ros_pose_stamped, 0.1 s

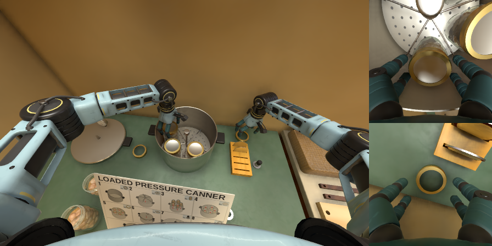R 537 -338 68, 0 0 -100, -21 98 0, 76, tips 18 -46 131, 19 46 131, -19 46 131, -19 -46 131. L 505 69 146, 0 0 -100, -90 44 0, 75, tips 19 45 131, 19 -46 131, -19 -46 131, -19 46 131. Base. Head 0 53. Camera 129 -1 682, 60 0 -80, 0 -100 0
right_pose: {position: {x: 0.5367, y: -0.3380, z: 0.0676}, orientation: {x: 0.105, y: -0.994, z: 0.002, w: 0.001}}
right_gripper: {position: 0.0760}
right_thumb: {thumb_x: 0.0184, thumb_y: -0.0464, thumb_z: 0.1314}
right_index: {index_x: 0.0186, index_y: 0.0458, index_z: 0.1314}
right_middle: {middle_x: -0.0186, middle_y: 0.0461, middle_z: 0.1313}
right_ring: {ring_x: -0.0186, ring_y: -0.0456, ring_z: 0.1314}
left_pose: {position: {x: 0.5054, y: 0.0694, z: 0.1461}, orientation: {x: -0.528, y: 0.849, z: 0.000, w: 0.001}}
left_gripper: {position: 0.0752}
left_thumb: {thumb_x: 0.0185, thumb_y: 0.0453, thumb_z: 0.1309}
left_index: {index_x: 0.0186, index_y: -0.0460, index_z: 0.1311}
left_middle: {middle_x: -0.0186, middle_y: -0.0462, middle_z: 0.1311}
left_ring: {ring_x: -0.0186, ring_y: 0.0455, ring_z: 0.1309}
base: {forward: 0.0000, left: 0.0000, turn_left: 0.000}
head: {pan: 0.001, tilt: 0.924}

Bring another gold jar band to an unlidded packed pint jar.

right_pose: {position: {x: 0.5369, y: -0.3368, z: 0.0675}, orientation: {x: 0.061, y: -0.998, z: 0.001, w: 0.002}}
right_gripper: {position: 0.0761}
right_thumb: {thumb_x: 0.0184, thumb_y: -0.0462, thumb_z: 0.1314}
right_index: {index_x: 0.0186, index_y: 0.0458, index_z: 0.1313}
right_middle: {middle_x: -0.0186, middle_y: 0.0463, middle_z: 0.1313}
right_ring: {ring_x: -0.0186, ring_y: -0.0465, ring_z: 0.1313}
left_pose: {position: {x: 0.5046, y: 0.0695, z: 0.1665}, orientation: {x: -0.528, y: 0.849, z: 0.000, w: 0.001}}
left_gripper: {position: 0.0775}
left_thumb: {thumb_x: 0.0185, thumb_y: 0.0473, thumb_z: 0.1309}
left_index: {index_x: 0.0186, index_y: -0.0481, index_z: 0.1311}
left_middle: {middle_x: -0.0186, middle_y: -0.0472, middle_z: 0.1311}
left_ring: {ring_x: -0.0186, ring_y: 0.0475, ring_z: 0.1309}
base: {forward: -0.0001, left: -0.0002, turn_left: 0.000}
head: {pan: -0.001, tilt: 0.924}
